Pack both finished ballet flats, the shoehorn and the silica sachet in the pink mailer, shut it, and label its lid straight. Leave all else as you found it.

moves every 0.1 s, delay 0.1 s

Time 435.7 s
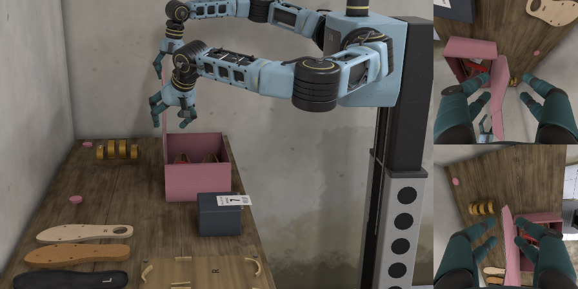C520 R458592694483598505598518494030t519477631i519523631m481522631r481477631e540537719 L470596575469580551407486467052t518534632i519466631m481466631r481534631e552559506

R497526502 L493522515t500498499i500502500m500502500r500498500
R495535502 L491529519t500495499i500508499m500508499r500492499
R495534503 L490527518t500495500i500505500m500505500r500495500e486507514
R496530502 L492525515m500505500e487504513
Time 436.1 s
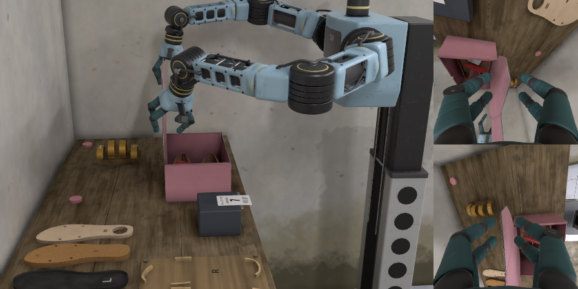C520 R457600694483598505598517494030t519477631i519523631m481522631r481477631e538541718 L467602579470580551407486467042t518530631i519471631m481471631r481529631e548562510

R498525501 L494521513t500496500i500504500m500504500r500496500e490504511
R499516500 L497514508t500499500i500502500m500502500r500499500
Lt500496500i500507499m500507499r500493499
L501502501t500499500i500502500m500502500r500498500
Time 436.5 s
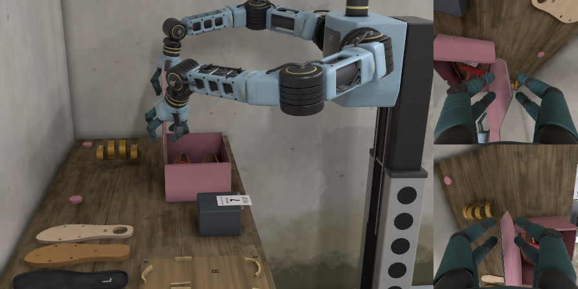C520 R455608694483598505598517494030t519477631i519523631m481522631r481477631e537544717 L465609583470580551407486467034t518525631i519475631m481475631r481525631e546563512

Lt500496499i500506499m500507499r500493499
Lt500499500i500502500m500502500r500499500
Lt500500501i500499501m500498501r500501501
Rt500504500i500495500m500495500r500505500 Lt500497501i500503501m500503501r500497501
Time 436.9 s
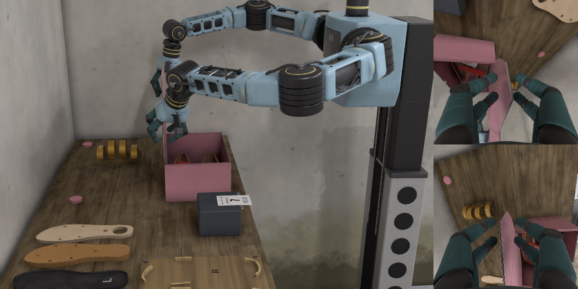C520 R455608694483598505598518494030t519477631i519523631m481522631r481477631e537544717 L465609583469580551407486466027t518523631i519480630m481480631r481521630e546563512

hold
Rt500504500r500505500 Lt500495500i500505500m500505500r500495500
Rt500504500i500495500m500495500r500505500 Lt500495500i500505500m500505500r500495500
Rt500504500i500495500m500495500r500505500 Lt500495500i500505500m500505500r500495500
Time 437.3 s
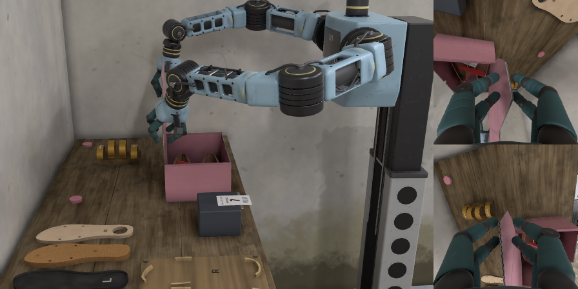C520 R455608694483598505598518494020t519481631i519518631m481517631r481483631e537544717 L465609583469580551407486466017t518517631i519484631m481484631r481516631e546563512

Rt500504500r500505500 Lt500495500i500505500m500505500r500495500
Rt500504500i500495500m500495500r500505500 Lt500495500i500505500m500505500r500495500
Rt500504500i500495500m500495500r500505500 Lt500495500i500505500m500505500r500495500
Rt500504500m500495500r500505500 Lt500495500i500505500m500505500r500495500
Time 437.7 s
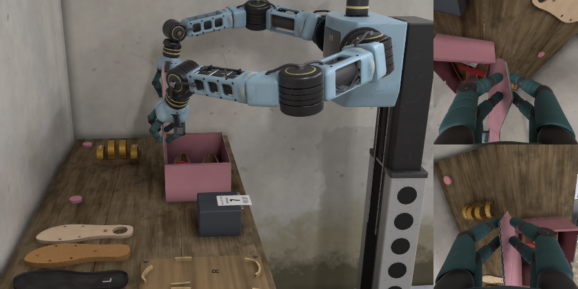C520 R455608694483598505598518494010t519487631i519512631m481512631r481489631e537544717 L465609583469580551407486466006t518512631i519489631m481489631r481511631e546563512

Rt500504500i500495500m500495500r500505500 Lt500499500i500505500m500500499r500495500
Rt500499500i500495500m500501500r500505500 Li500505500m500500499r500495500
Ri500495500m500501500r500504500 Lt500495498i500504498m500507497r500496498
Rt500501500i500497500m500498499r500501500 Lt500490496i500510494m500515494r500490494
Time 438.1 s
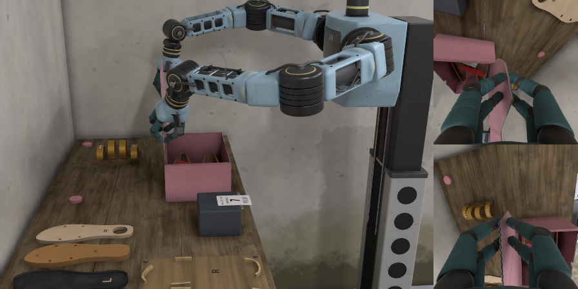C520 R455608694483598505598518494004t519487631i519507631m481511632r481493631e537544717 L465609583469580551407486466001t518510631i519493631m481489631r481507631e546563512

Rt500506498i500494497m500490496r500507496 Lt500486493i500517490m500521490r500484490
R502501500t500511496i500488493m500483493r500514492 Lr500483490
Rt500513494i500484490m500479490r500519489 Lr500484491
Ri500485491
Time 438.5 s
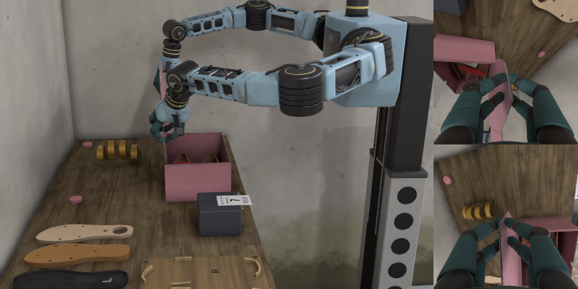C520 R455608694483598505598517494000t519490630i519504630m481509631r481495631e537544717 L465609583470580551407486467000t518508630i519494630m481491631r481506630e546563512

Rt500511495
R504500500500504500500i500486492 L504500501500496500500
R509500499500511499500 L510500502500490499500
R515500499499517499500 L516500504500484499500
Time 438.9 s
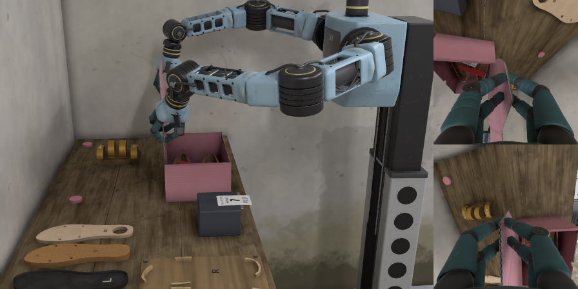C520 R456608694483598505598517490000t519490630i519504629m481508631r481495631e537544717 L466609583468581550408486463000t518508630i519494630m481491631r481506630e546563512

R519500498499521498500 L520500506501480498500
R520501497499523498500 L521501507501478498500
R519501496499524497500 L521501509501477498500
R519501494499524497500 L520501510501477498500
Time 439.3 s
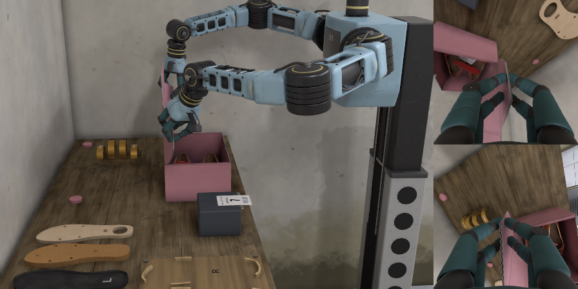C520 R462608694487599508593515465000t519490630i519504629m481508631r481495631e539542719 L472609585459581541419488442000t518509630i519495630m481491631r481506630e549561509

R518500493499523497500 L519501511502477498500
R518500492499523498500 L518500512502478498500
R517500491498523498500 L517500514502478498500
R517500490498524498500 L516500515502478498500
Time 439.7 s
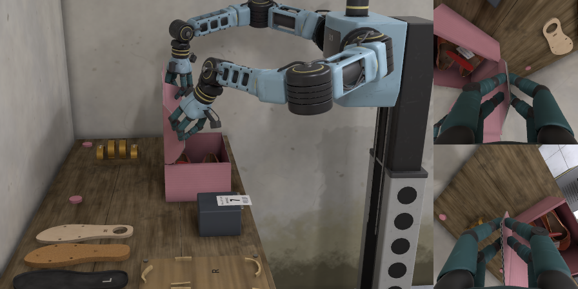C520 R468608692492599510580512442000t519491630i519504629m481508631r481494631e540542720 L477609589451581531436491423000t518508630i519495630m481492631r481506630e549562509

R516501488498523498500e499494497 L515501516502477499500e485499514
R515501487498523498500 L514500517502477499500
R514500486498523498500 L513500518502477499500
R513500485497523498500 L511500518502478499500
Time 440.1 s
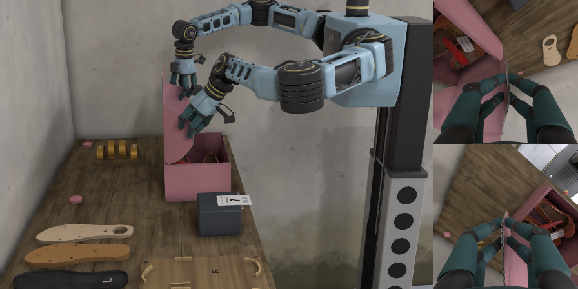C520 R472608688497600509562509422000t519491630i519505630m481507631r481494631e540540720 L481609594445581519458494409000t518508630i519495630m481492630r481506630e544562514

R512500484497523498500 L510500519502478499500
R511501484497523499500 L509500520502478500500
R510501483497523499500 L508500521502477500500
R509501482497523499500 L506500521502477500500
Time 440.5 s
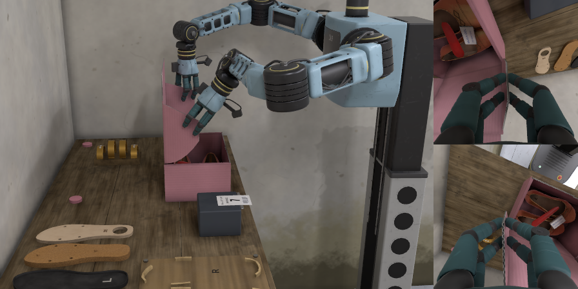C520 R476608683501600506538506408000t519491630i519505630m481507630r481493631e540540719 L484609600442582507483496402000t518508630i519494630m481492630r481506630e537564523

R507500482497523499500 L505500521502478500500
R506500481497523499500 L504501521502478501500
R505500481497522500500 L504502520502479502500
R506502482497521502500 L506504519502481505500t500489496i500517491
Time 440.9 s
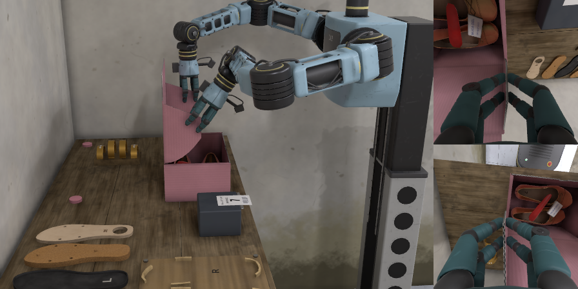C520 R478608677503600503512503401000t519492629i519506630m481507630r481493631e538539718 L485609607442581494509499400000t518508630i519494630m481493630r481506630e532566535

R509505483497519506500 L510508516502484508500
R515510488497515512500 L515513512501488513500
R520515493497509517500 L519518507500494517500
R523519498497502521500t500508497i500484492m500483491 L521522503498499520500
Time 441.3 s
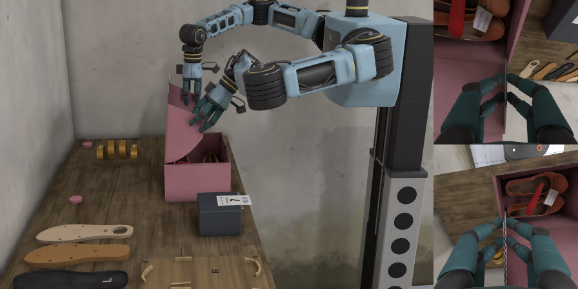C520 R481611673492600500492500400000t519492629i519506630m481507630r481493631e542539722 L488612611434574485525503403000t519507630i519494630m481493630r481507630e530569543

R524522501498498522500 L522525500497502522500e501511507
R523524503499495522500 L521526498497504522500
R521525503499494522500e530522528 L519527497496505522500
R519527503500494522500e529527526 L517528497496506521500
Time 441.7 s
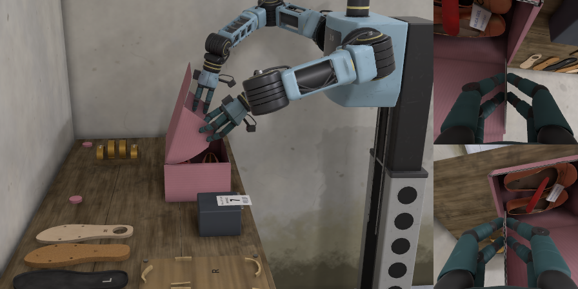C520 R488618674467594498496496400000t519492630i519506630m481507631r481493631e551543732 L494620611417554485521505402000t519507630i519494630m481493630r481507630e530574545

R518528504501494523500e529532523 L515528496496505521500
R515528503501495522500e525531517 L513527497496505520500e501511509
R513526502501495519500e523531513 L511525497496504518500e504517514
R510520501501497514500e517525508 L508519498497503514500
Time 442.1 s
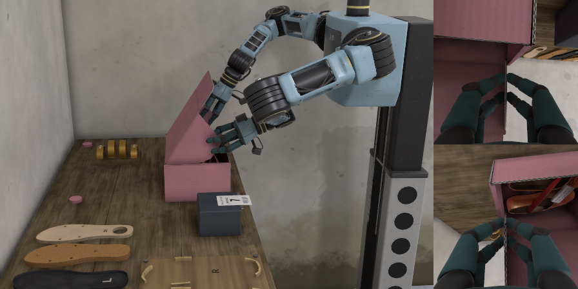C520 R492626675444583495502496400000t519492630i519506630m481506630r481493631e560554739 L498628610406533488514504401000t519507630i519493631m481493630r481507630e531579550

R506512501501498509500e511515505
R503506500501499504500e506508503
Re502503501
hold
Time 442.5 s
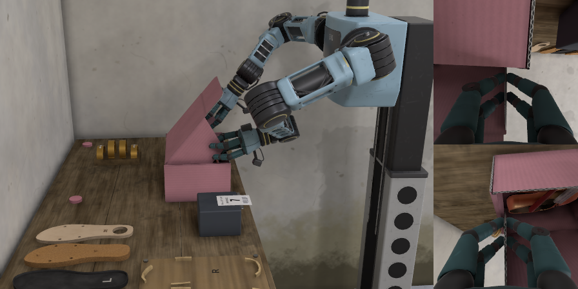C520 R493629675438579494504496400000t519492630i519506630m481506631r481493631e563558740 L499631610404526489513504401000t519507630i519493631m481493630r481507630e532582551

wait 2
Rt500506497i500487493m500487493r500516492
Rt500502499i500496498m500496498r500505498
Rt500499500i500501500m500501500r500499500
Rt500497500i500503500m500503500r500497500
Rt500495500i500505500m500505500r500495500 Lt500491496i500518490
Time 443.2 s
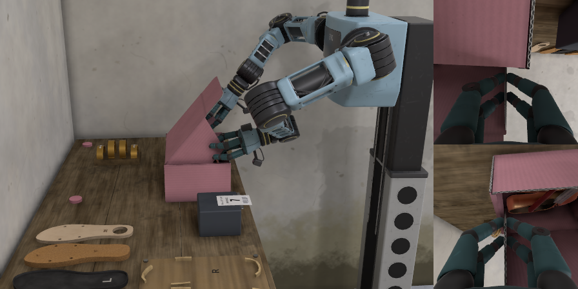C520 R494629675438578494504496400001t519491630i519508630m481508631r481491631e563558740 L499631610404526489513504401000t519507630i519493631m481493630r481507630e532582551

R501502501t500482500i500519500m500519500r500482499
Rt500468500i500527501m500527500r500468498
Rt500468498m500523500r500476499
Rt500488500r500488500
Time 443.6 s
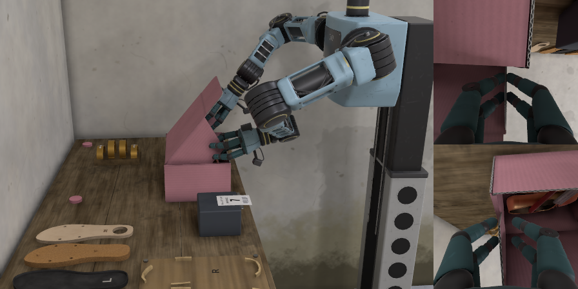C520 R494629676438579495505497400044t519466631i519527631m481527631r481469631e563558740 L499630610404526489513504401000t519507630i519493631m481493630r481507630e532582551

Rt500502501
Ri500503500 Li500519489r500482490
hold
hold
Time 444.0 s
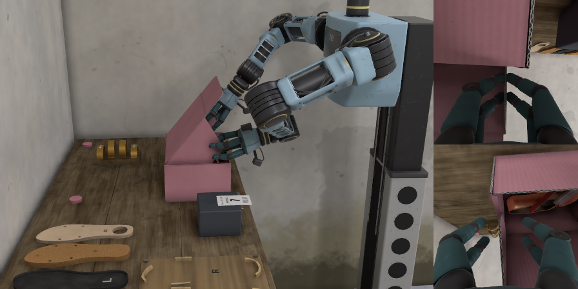C520 R494629676439579495504497400057t519463631i519536631m481536631r481463631e563558740 L499630610404526489513504401000t519507630i519493631m481493630r481507630e532582551

Rt500501500
R502499499
R509491500
R516482501500499500500
R522479503502494499500
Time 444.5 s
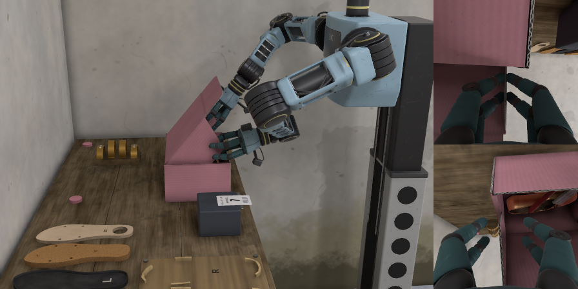C520 R496627676439579494505497400057t519463631i519536631m481536631r481463631e565558741 L499630610404526489513504401000t519507630i519493630m481493630r481507630e532582551

R523484505505487497500
R521494509510478494500
R517500512513471492500
R513496517514467491500
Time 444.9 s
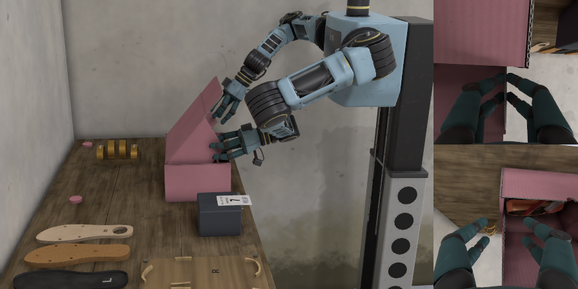C520 R503623678445583490525505403057t519463631i519536631m481536631r481463631e575556744 L499630610404526489513504401000t519507630i519493630m481493630r481507630e532582551

R508485522515465491500
R505469527515465491500
R502457531515464491500
R501449533515464491500
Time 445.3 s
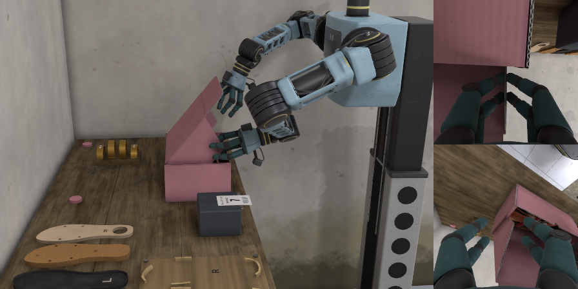C520 R505615687459590485562515423057t519463631i519536631m481536631r481463631e584555746 L499630610404526489513504401000t519507630i519493630m481493630r481507630e532582551

R499445533515464491500
R495441529515466491500
R487438520513470492500
R474443498507484495500
